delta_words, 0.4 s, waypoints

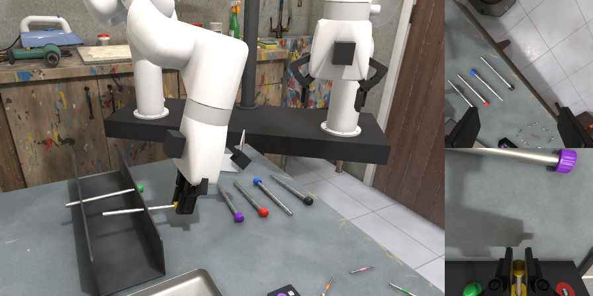R -63 333 489, -25 96 -13, 44 0 -90, 14. L 213 192 612, 0 100 0, 98 0 -21, 89. Camera 389, 0 43 90, 100 -1 0

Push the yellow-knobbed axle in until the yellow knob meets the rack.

R left 10 up 11 near 5 tipaway 4 tipright 8 close 14
